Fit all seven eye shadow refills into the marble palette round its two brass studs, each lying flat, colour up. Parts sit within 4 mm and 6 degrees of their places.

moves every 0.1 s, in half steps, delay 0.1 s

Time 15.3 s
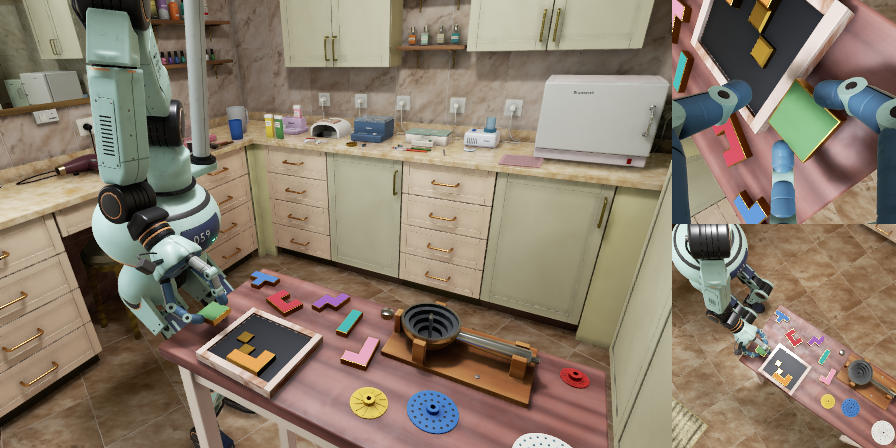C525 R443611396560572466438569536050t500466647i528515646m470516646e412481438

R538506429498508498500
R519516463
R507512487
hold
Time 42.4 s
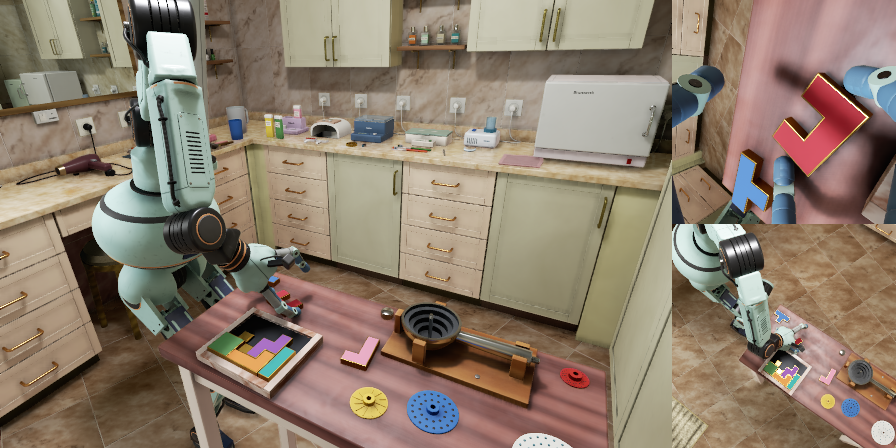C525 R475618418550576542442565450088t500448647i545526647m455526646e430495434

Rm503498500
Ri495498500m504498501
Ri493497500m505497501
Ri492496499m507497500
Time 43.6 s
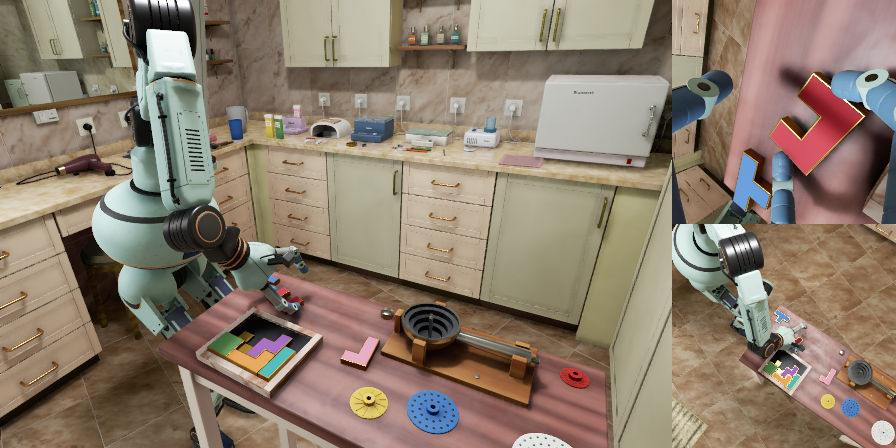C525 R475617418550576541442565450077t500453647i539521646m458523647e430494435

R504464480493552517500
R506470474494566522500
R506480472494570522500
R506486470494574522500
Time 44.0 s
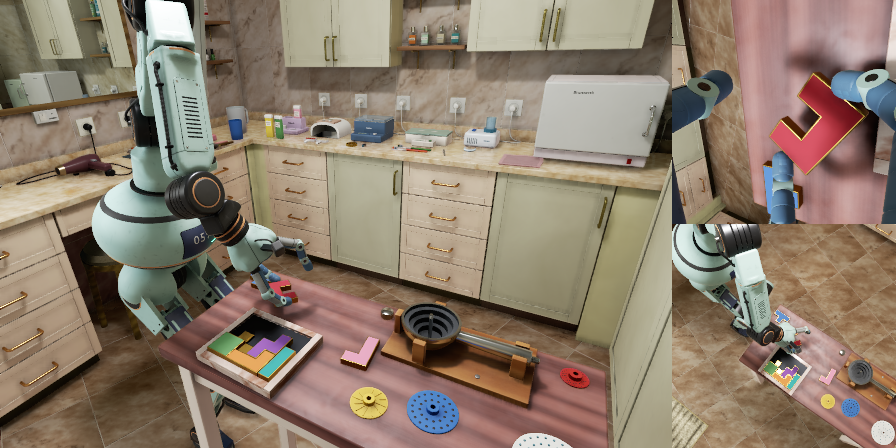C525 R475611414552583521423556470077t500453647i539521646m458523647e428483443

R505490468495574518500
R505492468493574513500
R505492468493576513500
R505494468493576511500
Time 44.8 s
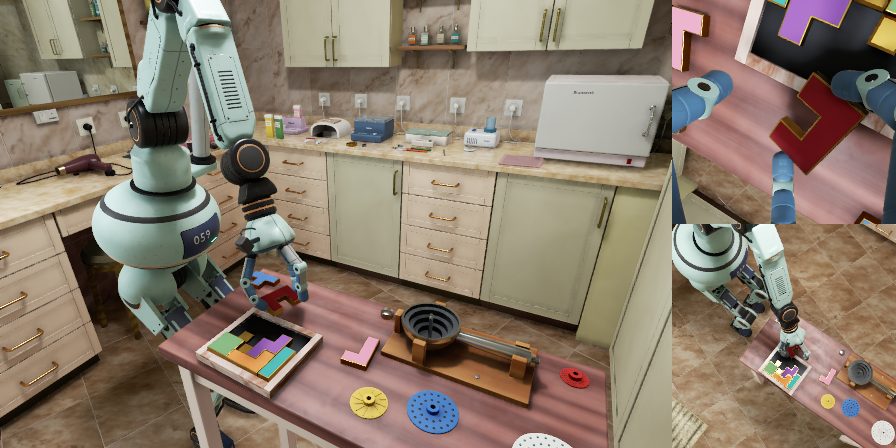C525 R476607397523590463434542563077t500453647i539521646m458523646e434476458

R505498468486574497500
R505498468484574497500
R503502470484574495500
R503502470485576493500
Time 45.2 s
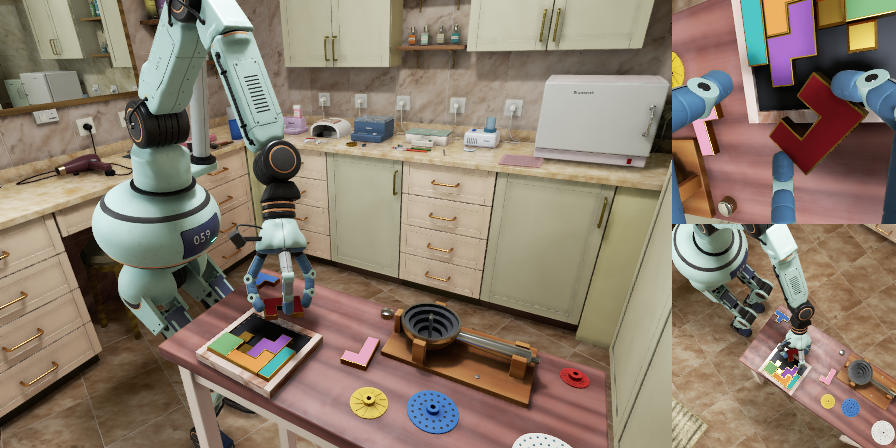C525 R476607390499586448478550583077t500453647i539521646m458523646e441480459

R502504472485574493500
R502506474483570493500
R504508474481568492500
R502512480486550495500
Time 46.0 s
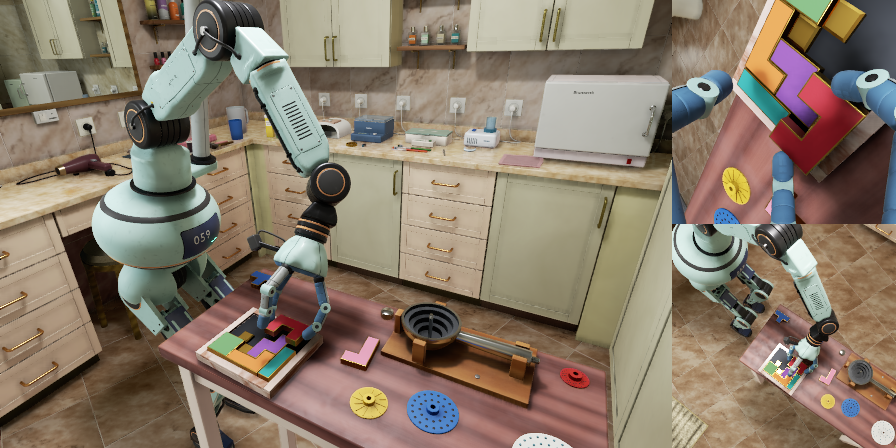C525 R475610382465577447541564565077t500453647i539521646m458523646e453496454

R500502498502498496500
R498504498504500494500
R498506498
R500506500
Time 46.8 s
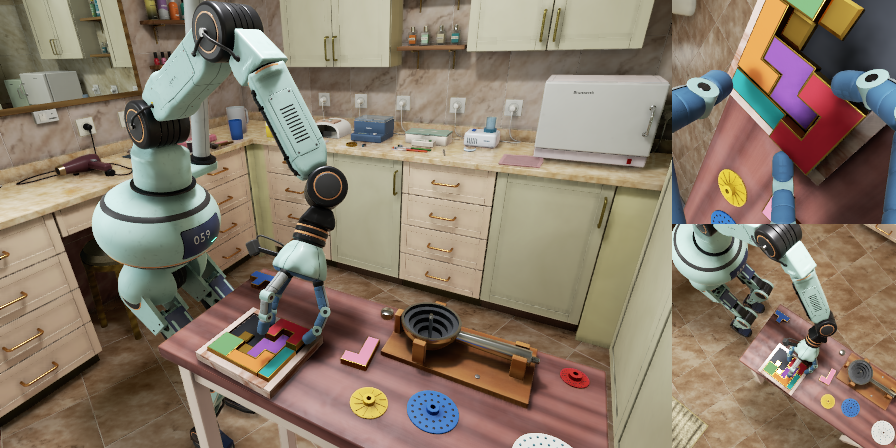C525 R475613382467579448543561566077t500453647i539521646m458523646e453497453

R500506500
hold
R500502500
hold
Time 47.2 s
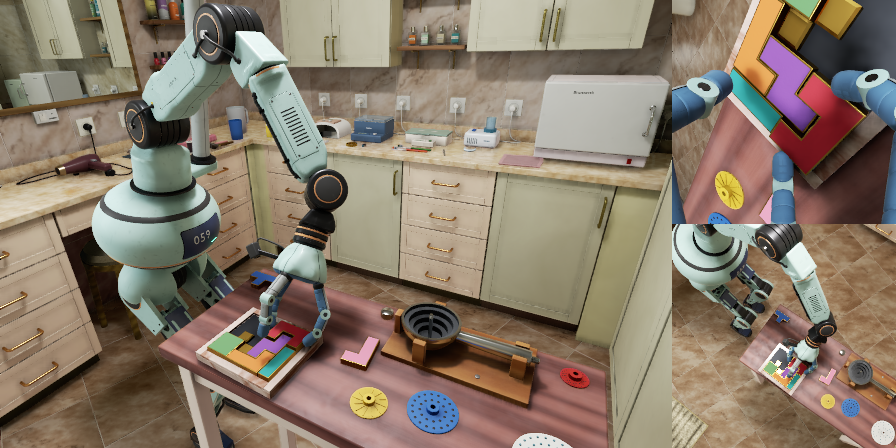C525 R475614382467579448543561566077t500453647i539521646m458523646e453498453

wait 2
Ri500501500m501500500
Ri500500501m500500501
Rt500498500i502501500m498501500
Rt500495500i503502500m497502500
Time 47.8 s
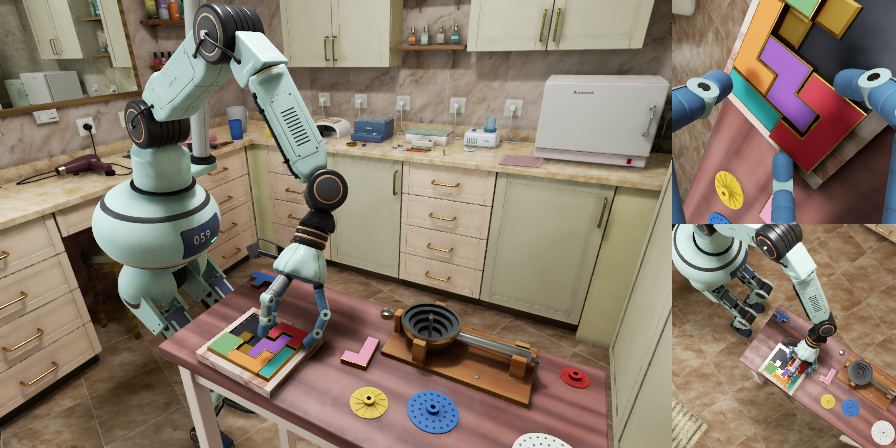C525 R475614382467579448543561566079t500453647i541522647m457524647e453498453

hold
Ri503502500m499501500
Ri502502500m500501500
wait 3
R500494500
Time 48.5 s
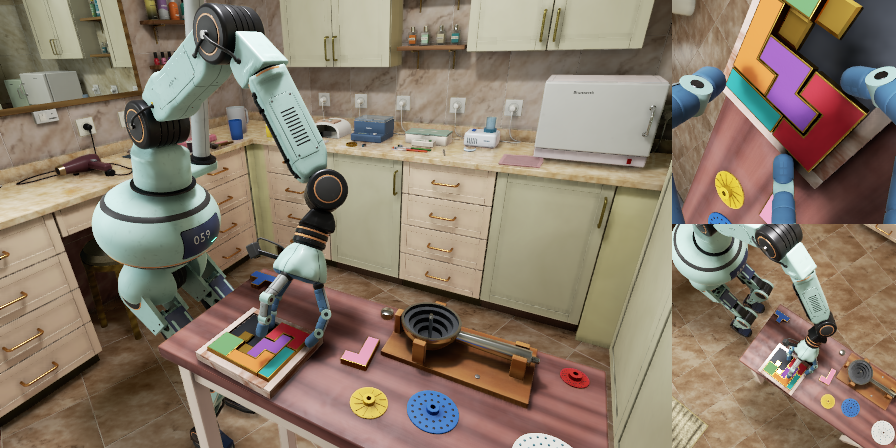C525 R475614382467579448543561566087t500448647i545525647m455525647e453498453

R498484500
R498484500
R500492500
hold
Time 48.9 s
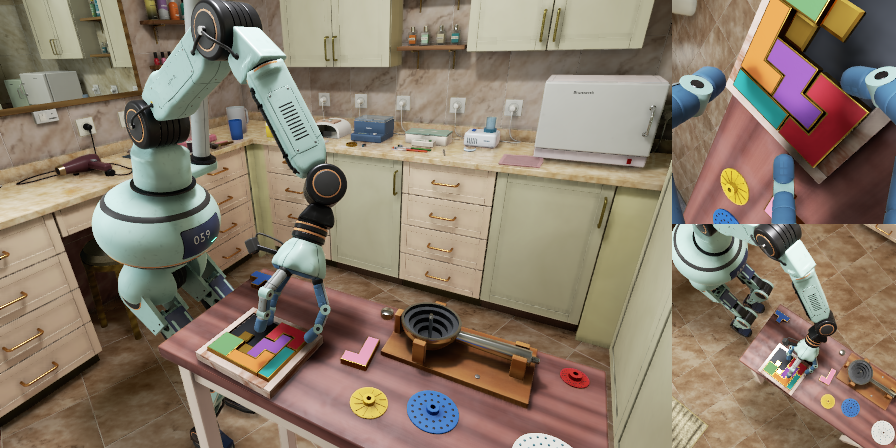C525 R475611382467579448543561566087t500448647i545525647m455526647e453496453

hold
hold
R512488495500498500500t500512500i490495500m510494500
R531478489500496500500t500508499i490495499m510495499
R568480478500490500500t500503500i497499500m503499500
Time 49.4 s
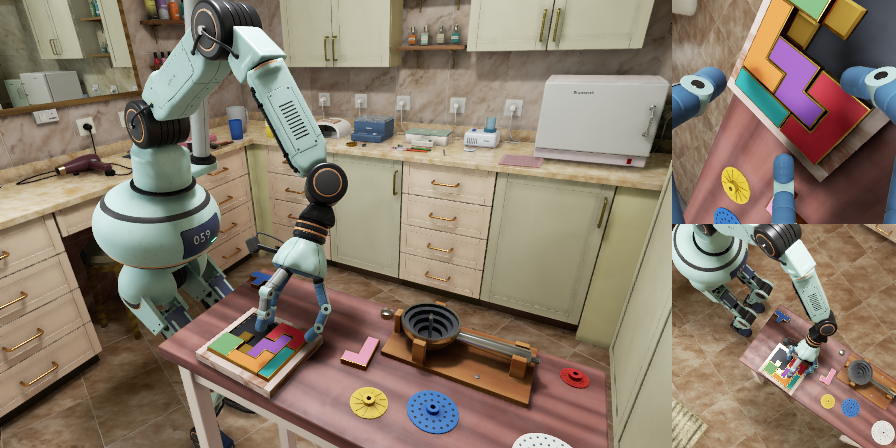C525 R476610382467579448542561567083t500451647i543524647m457524647e453496453

R599494466500486502500t500502500i499499500m502499500
R612510461500486502500t500514497i484491496m516491496
R601524464500486500500t500504500i497498500m503498500
R572530476498488500500t500510498i487493497m512493497
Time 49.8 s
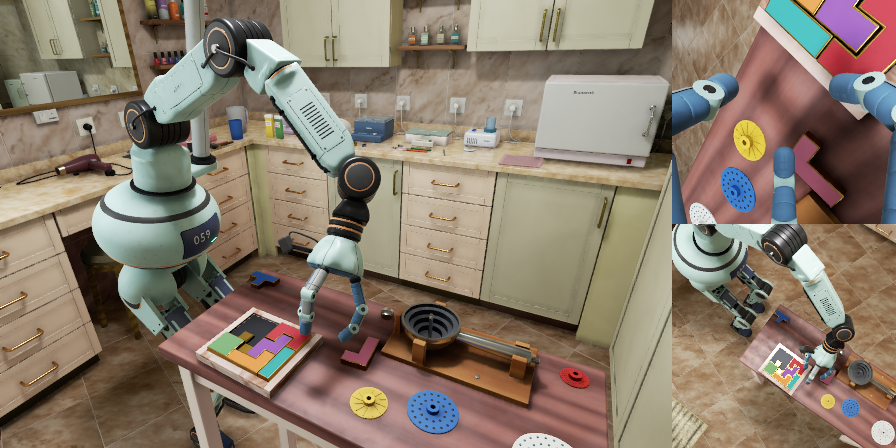C525 R495609375471579446536561570063t500460646i534520646m466520646e458506452

R539532485t500496502i506503502m494503502
R515520493t500496501
hold
Rm497502500
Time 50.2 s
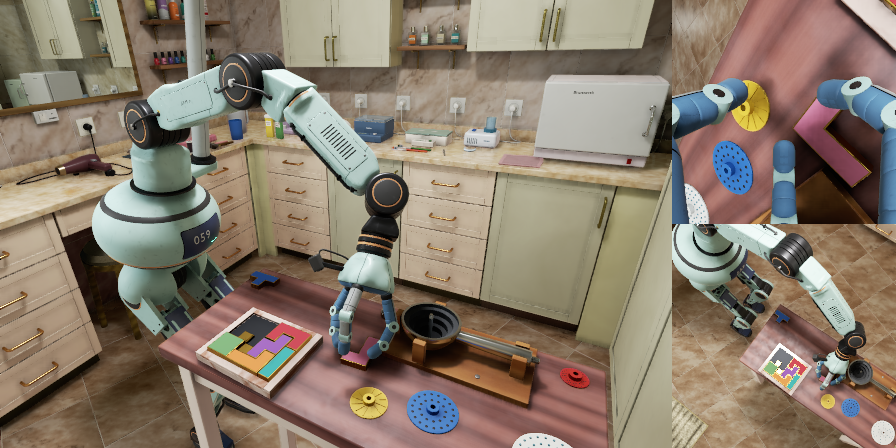C525 R505614372473579444532562572058t500462646i532518646m468518646e463519451

Ri501501500
hold
R500506500
R500514500
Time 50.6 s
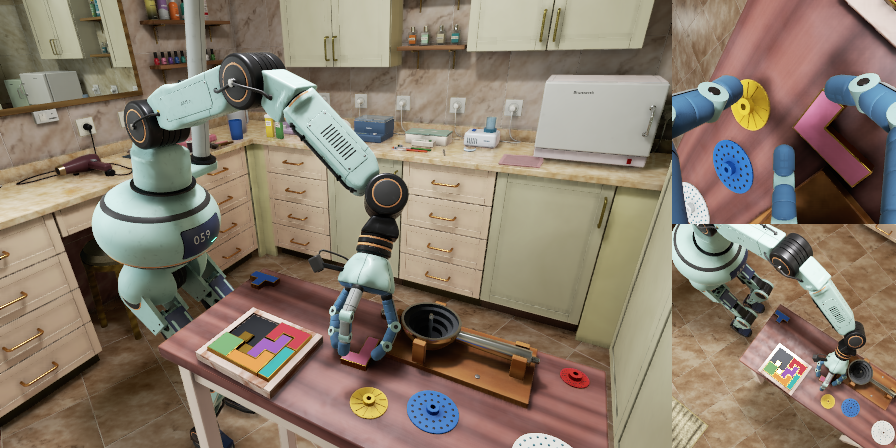C525 R506615372474578444532562571064t500460647i535520647m466520646e463518451

R500520500
R500520502
R500514502
R500508500
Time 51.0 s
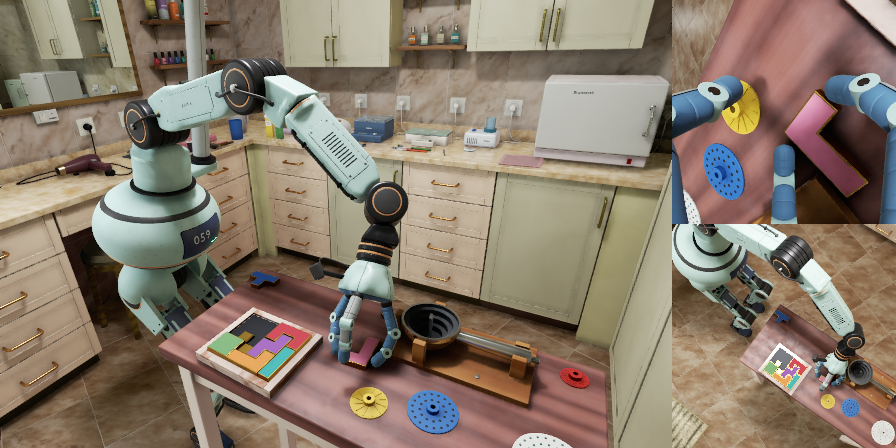C525 R505618372474578444532562571064t500460647i535520647m465520646e463521450

R500504500
hold
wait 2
R500502500
hold
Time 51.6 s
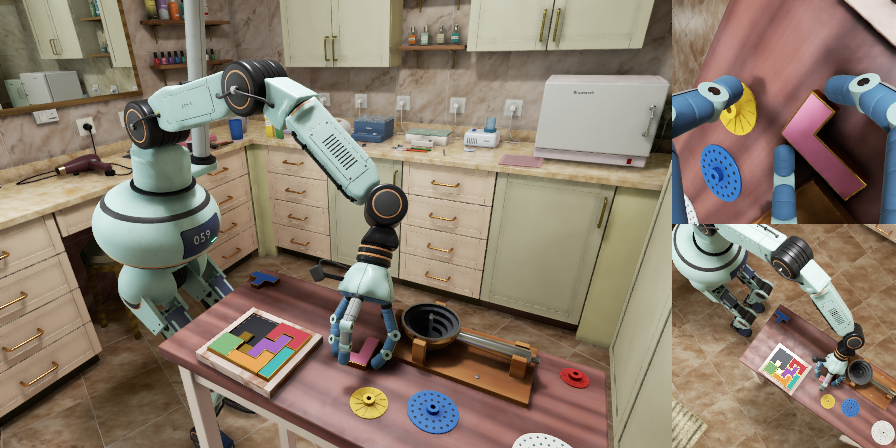C525 R505619372474578444532562571064t500460647i535520647m465520646e464521450

hold
hold
Rt500506500i493496500m505497500
hold
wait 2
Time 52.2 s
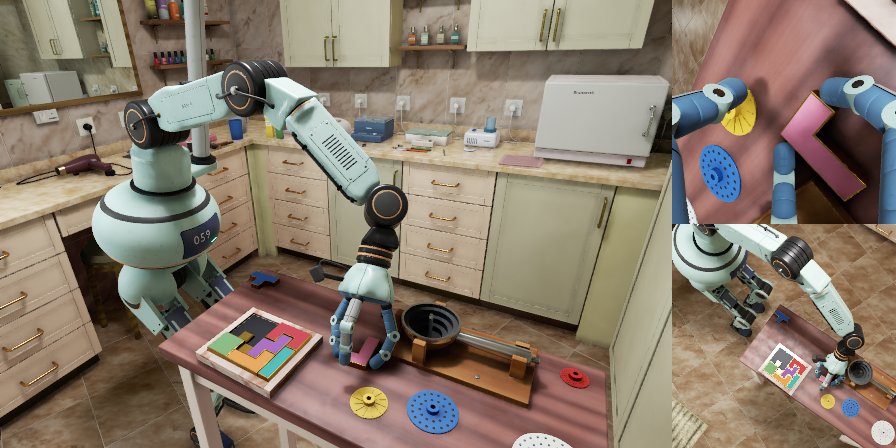C525 R505619372474578444532562571055t500465647i530517647m469518646e464522450

Ri497498499m503498500
Ri495498499m505498500
Ri494498499m506498500
Ri493498498m507498499
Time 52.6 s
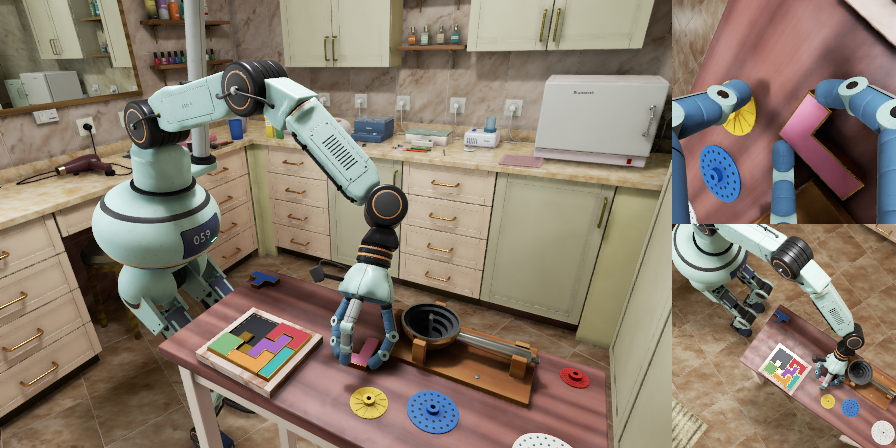C525 R505619372474578444532562571052t500466646i529516647m470517647e464522450

hold
Ri492499498m508499497
hold
hold
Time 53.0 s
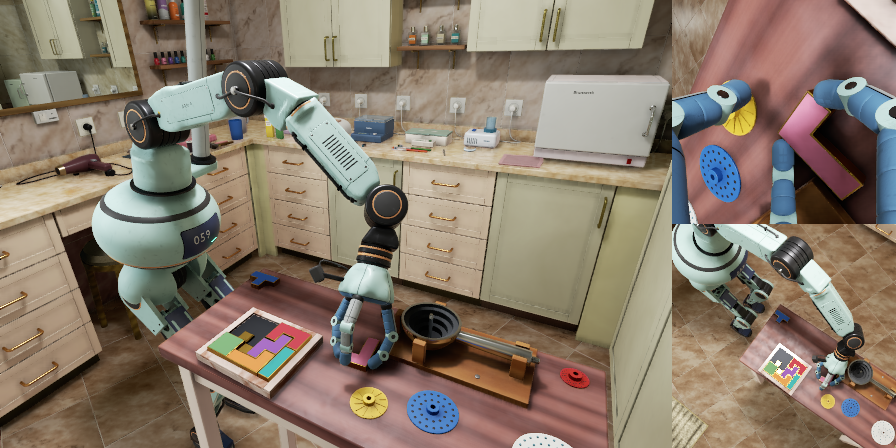C525 R505619372474578444532562571051t500466646i528515647m470516647e464522450

R500486500
R498474502500496500500
R489464507501474506500
R479464514503450512500
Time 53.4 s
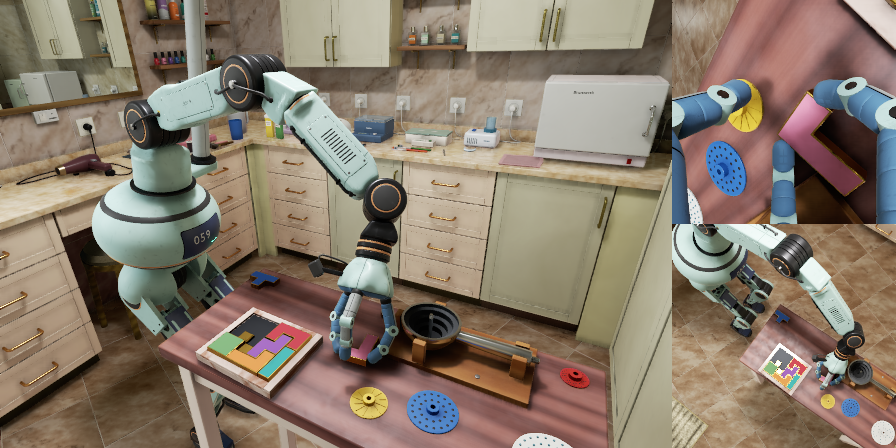C525 R505616372475578443530562573051t500466646i528515647m470517646e463519451

R470468520505434516500
R464478521508428519500
R462484521511424517500
R462488523511422515500
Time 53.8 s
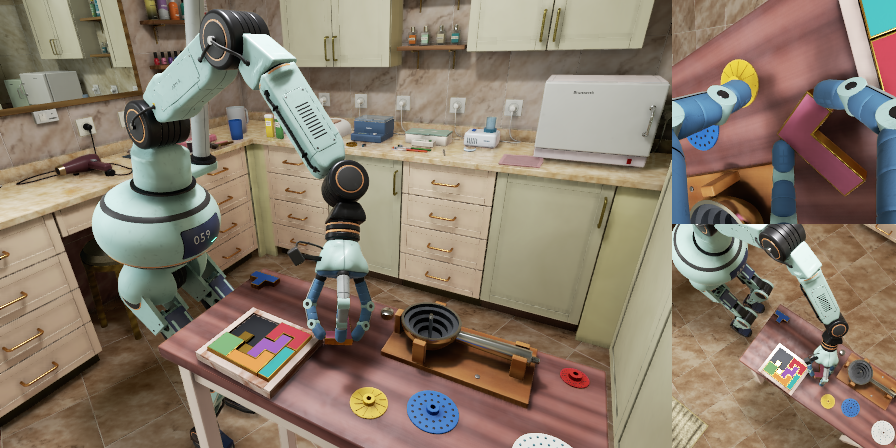C525 R499610376496579439482559579051t500466646i528515647m470517646e456500454

R460490525511420511500
R458492527511420509500
R456494526511420507500
R454496526514420503500
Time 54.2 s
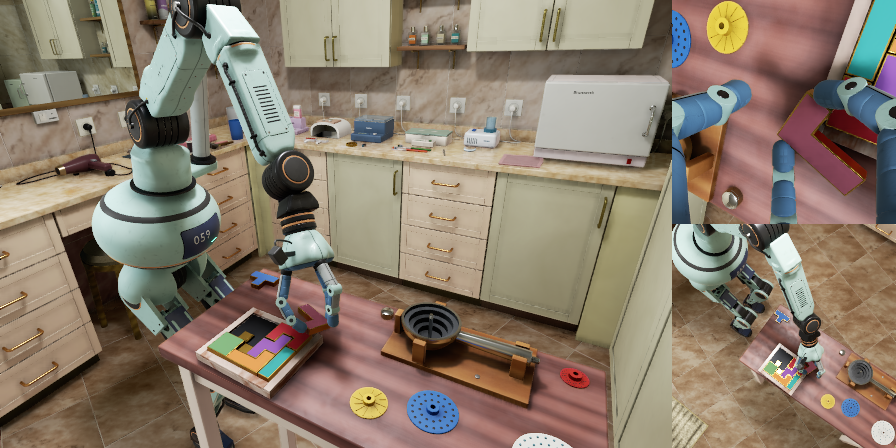C525 R491608382523584451435550557051t500466646i528515647m470517646e444487453

R452496526514418501500
R452498526512418499500
R452500524512418497500
R452502522512418495500
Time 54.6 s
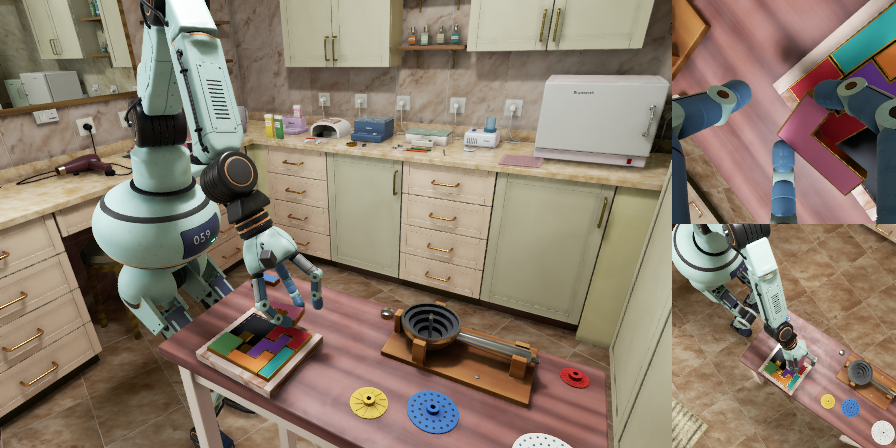C525 R482607388544588480412546513051t500466646i528515647m470517646e433482449

R454502520513420493500
R458502519513420491500
R458506517513418491500
R461508515513420491500
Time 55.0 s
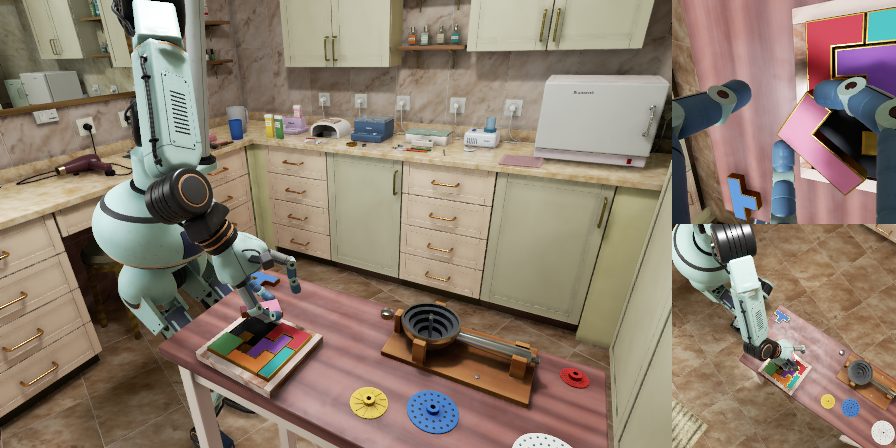C525 R473607394549586513419551470051t500466646i528515647m470517646e426486439

R463510513515424493500
R469512511514432495500
R479516508510452497500
R490518503506476499500
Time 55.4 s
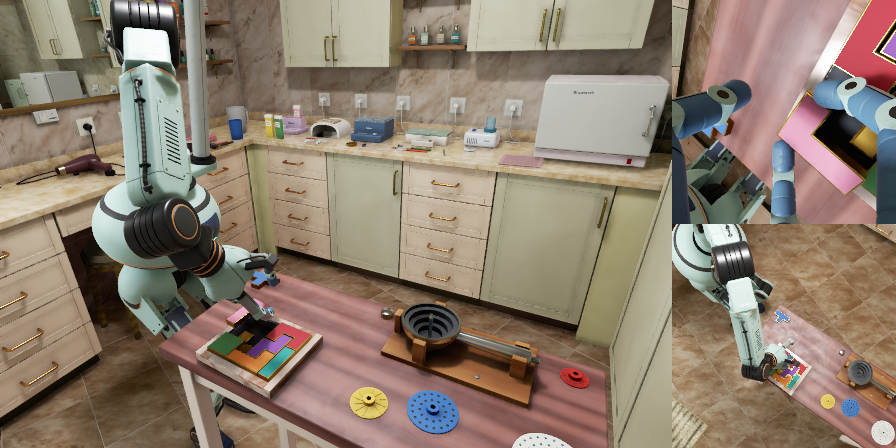C525 R464610399534580549452560436051t500466646i528515647m470517646e425497429

R498512502504490498500
hold
hold
R500500500
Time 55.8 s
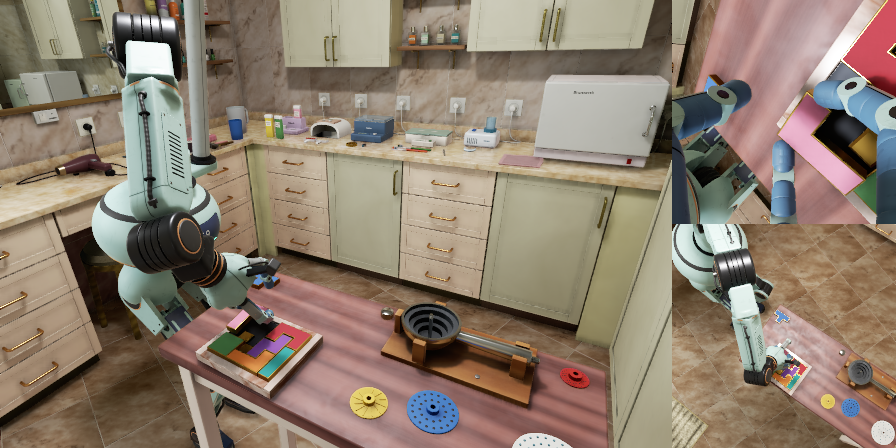C525 R463612400531578554458562434051t500466646i528515647m470517646e426502427

R500500500498502502500
R502502502492502505500
R504504504485502509500
R504502504485502507500
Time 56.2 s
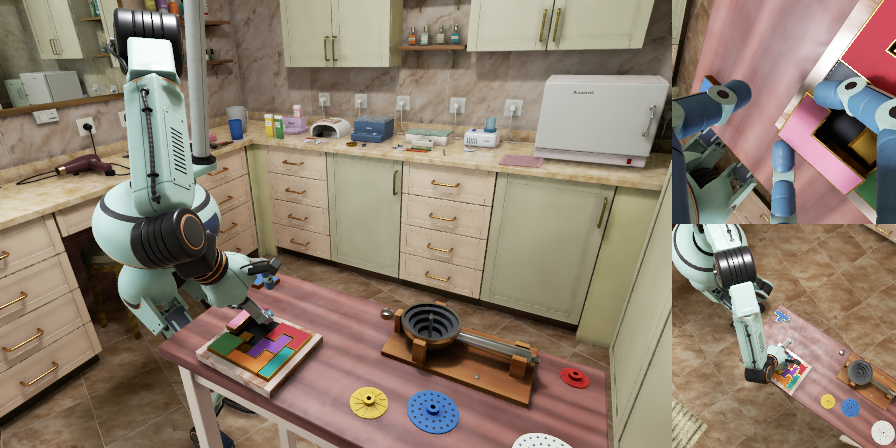C525 R463612400530581550455558432051t500466646i528515647m470517646e426501428

R500502502492502503500
R500504498
R500506498
R500508500
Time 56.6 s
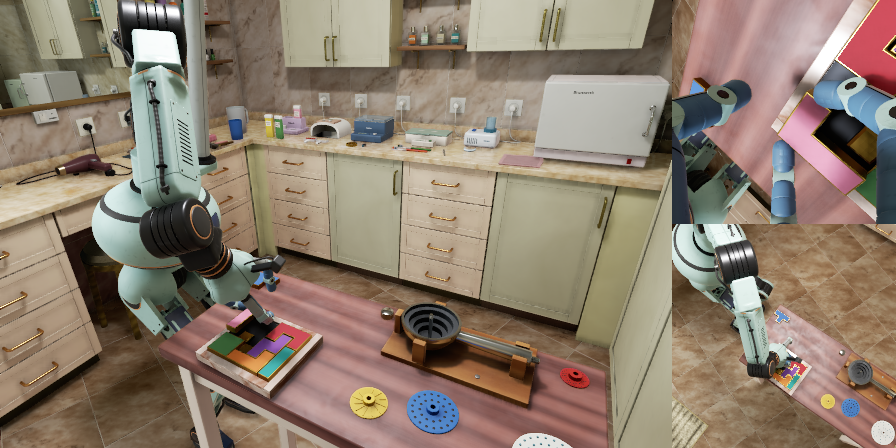C525 R464613400528585545453553430051t500466646i528515647m470517646e427498430

R500508500
R500506500
R500506500
R500506500
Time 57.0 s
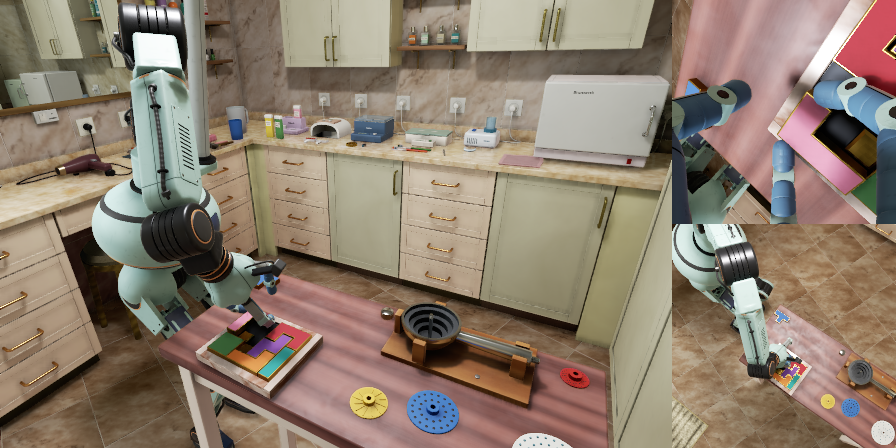C525 R464615400528585545453553430051t500466646i528515647m470517646e427499430

R500506498
hold
hold
hold
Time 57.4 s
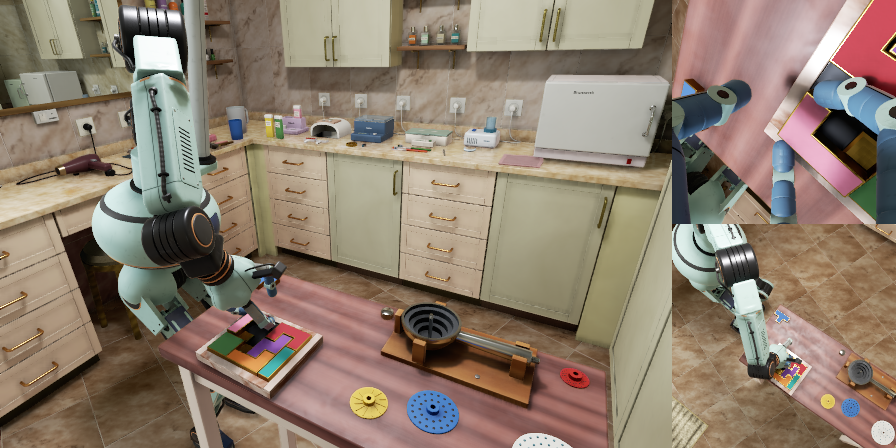C525 R464616400528585545453553430051t500466646i528515647m470517646e427500429

R498500502
R498500500502500498500
hold
hold
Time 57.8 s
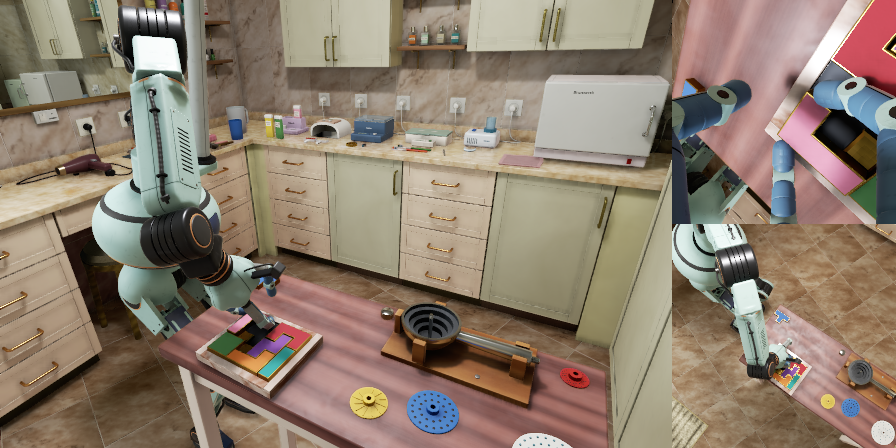C525 R463616400529584546454554430051t500466646i528515647m470517646e427500429

hold
Ri500501500m501500500
Ri499500500m500499500
R500498500t500498500i502501500m498501500
R500494502t500495500i503502500m497502500
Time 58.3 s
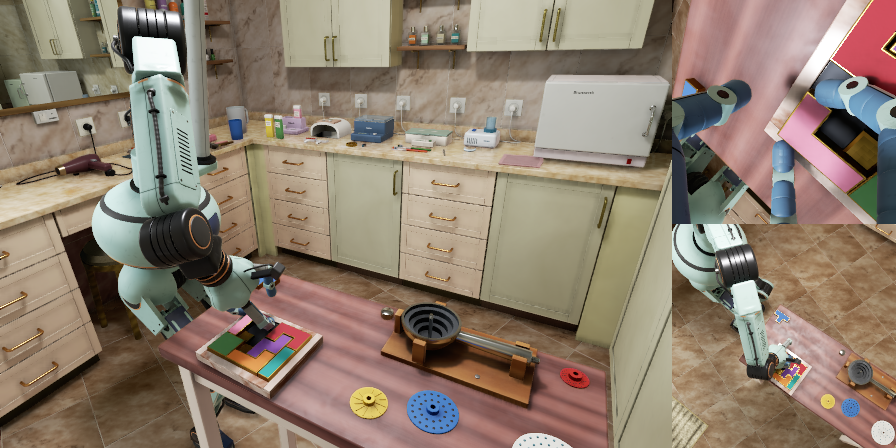C525 R463616400529584546454554430052t500466646i529516647m470517647e427500429

R500482502t500495500i506504500m496503500
R499470508t500496500m497502500
R494466548502498498500i503502500
R490470592504496496500
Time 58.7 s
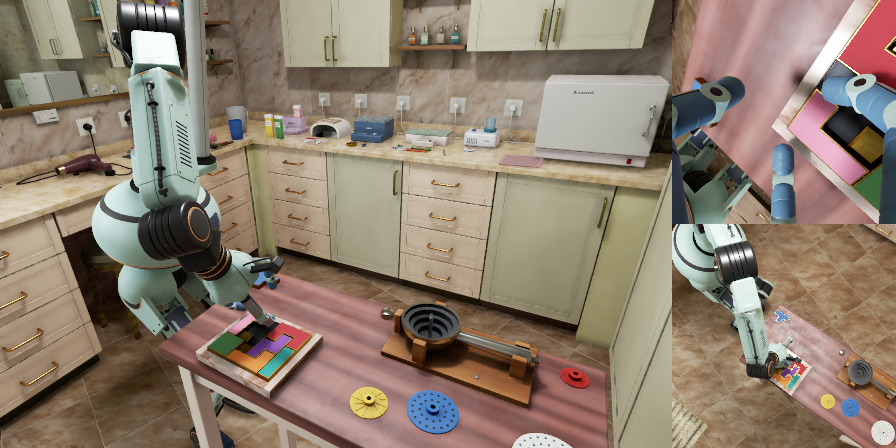C525 R463612400529584546454554430062t500461647i534519647m466519647e427497430

R490482616506494497500
R490496624506494497500
R490510622506494497500
R488518617506494495500
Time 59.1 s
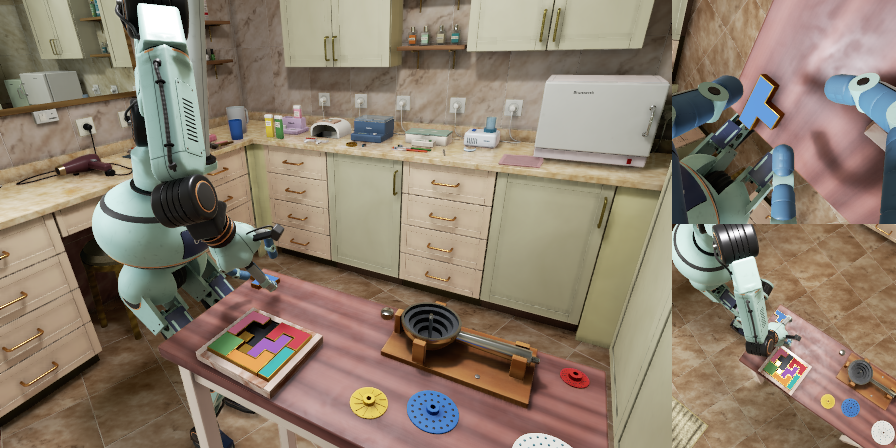C525 R461608423530582550458558430064t500460647i535520647m465519647e427485440

R491524584
R496526546
R499516516502498500500
R499506506
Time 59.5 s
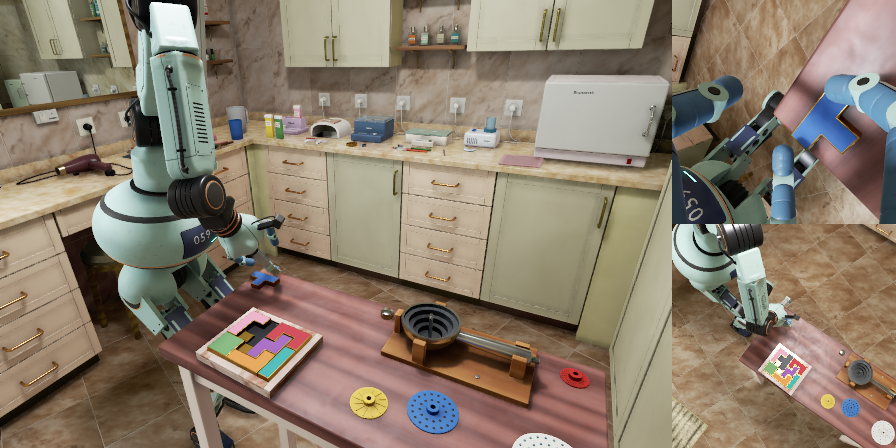C525 R460612441530580552461561431064t500460647i535520647m465519647e429483444

hold
hold
R500502498t500494500i505503500m495503500
R500504498t500486500i511507500m488507500
R500508500t500488500
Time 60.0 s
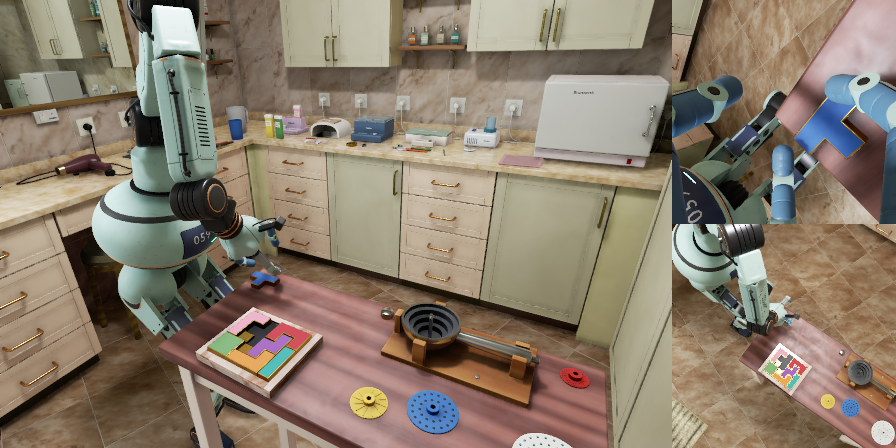C525 R460613442530579553461561431066t500459647i536520647m464520647e430484444

R500512500
R500516500
R500518500m499501500
R500514500
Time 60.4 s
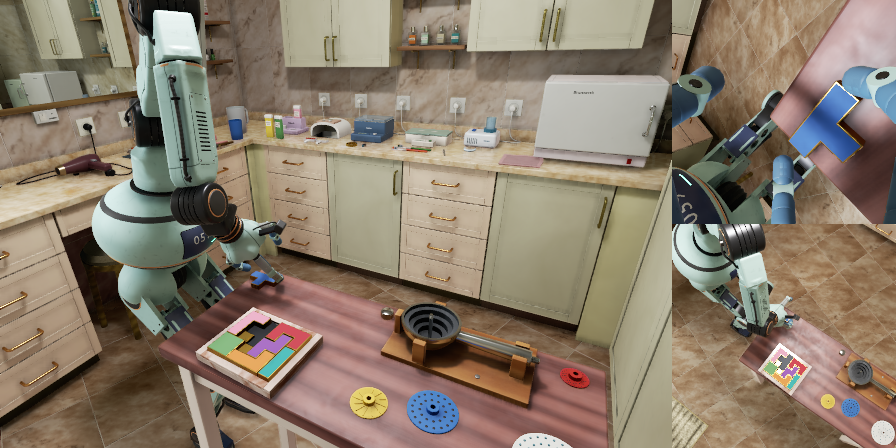C525 R460616442530579553461561431090t500447647i545526647m454526647e431486442

R500508500
R500504500
hold
hold
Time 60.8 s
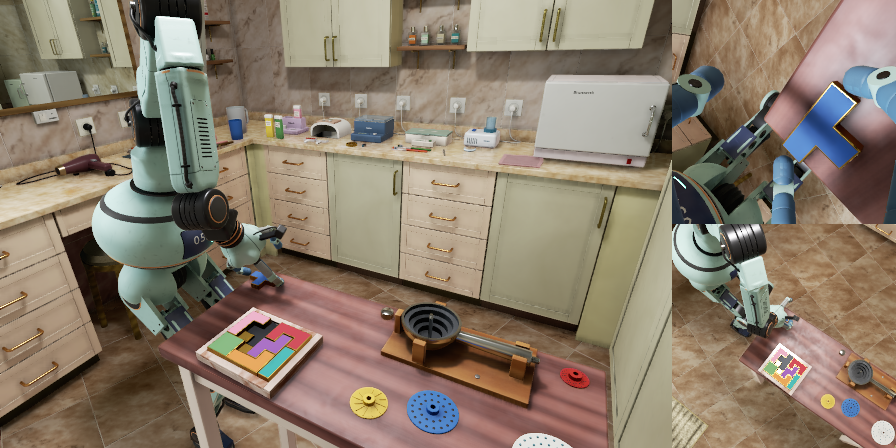C525 R459618442530579553461561431090t500447647i546526647m454526647e431487441

hold
R500502500
hold
R500500500
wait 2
Rt500506500i493496500m506497500
hold
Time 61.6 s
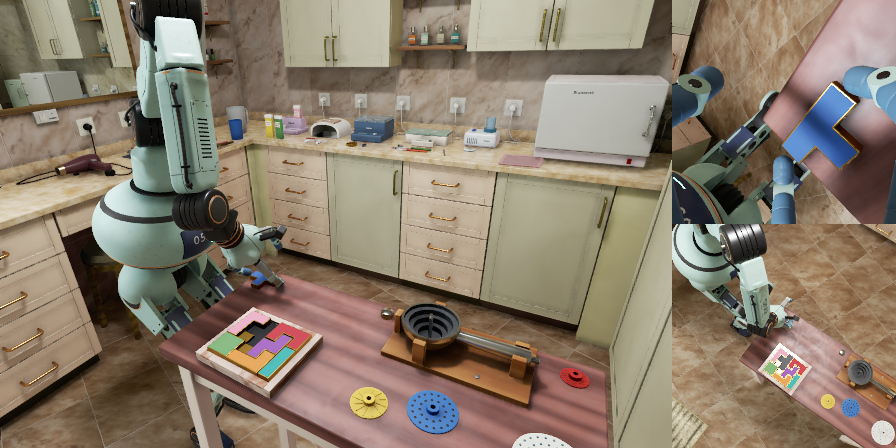C525 R459618442530579553461561431090t500447647i546526647m454526647e431488441

hold
hold
Ri496498499m504498500
Ri494497499m506497499
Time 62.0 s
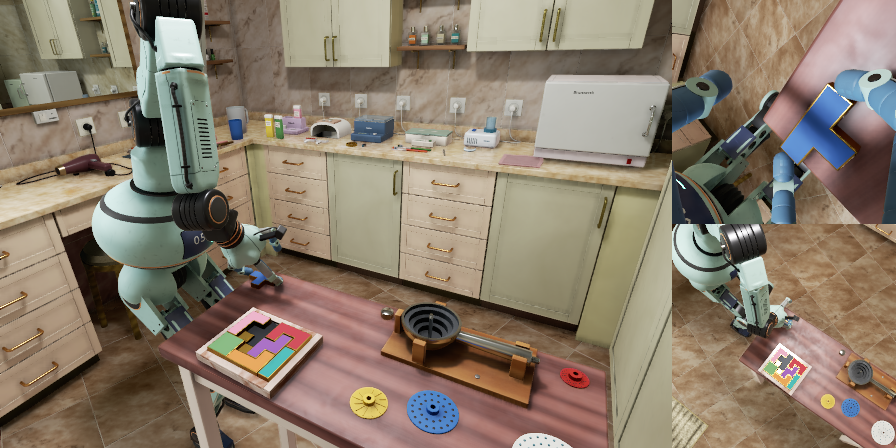C525 R459618442530579553461561431080t500453647i541523647m457524647e431488441

Ri493497498m508497499
Ri492497499m509497499
Ri491498499m510498499
Ri490500499m511499499
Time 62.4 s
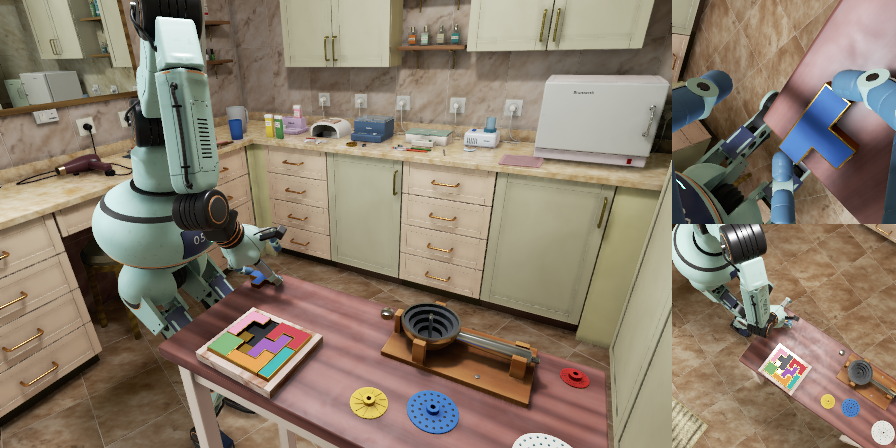C525 R459618442530579553461561431078t500453647i540521646m458523646e431488441

hold
hold
R500490500
R500478496500504500500
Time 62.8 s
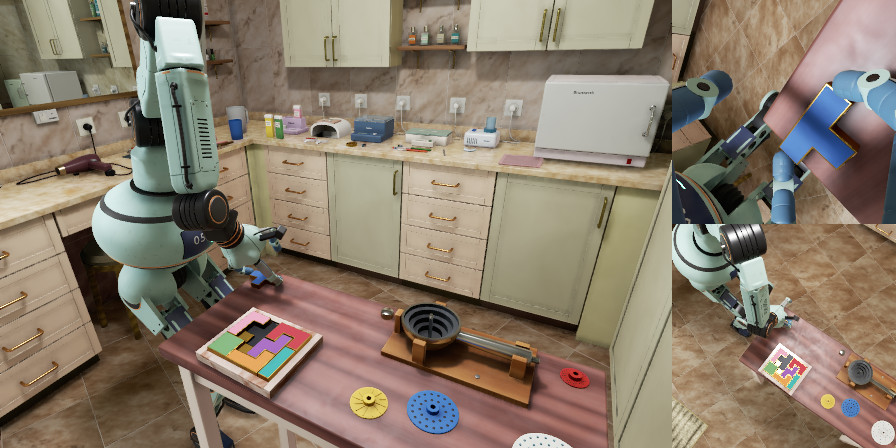C525 R459618442530579553461561431078t500453647i540522646m459523647e431488441

R504462478500518500500
R506454458500538500500
R510460433500558502500
R513474417500572502500
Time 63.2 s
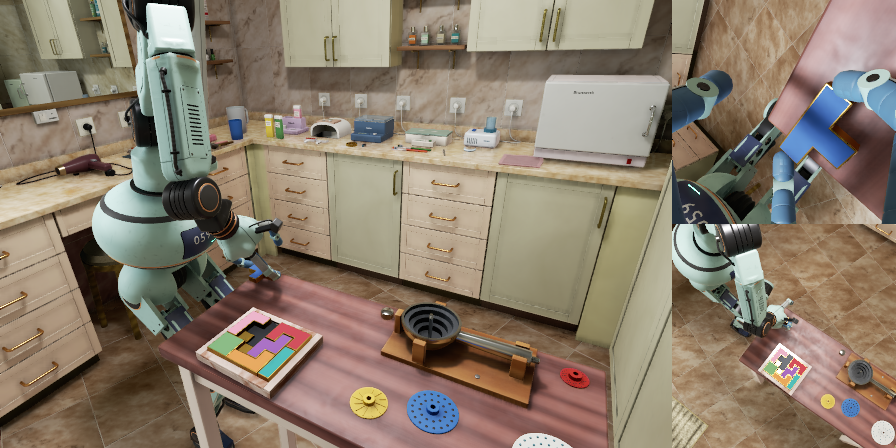C525 R460612439535579550455561435078t500453647i540522646m459523647e427482444

R516482409500580502500
R516488409498580502500
R516494409498580502500
R516498409500582504500
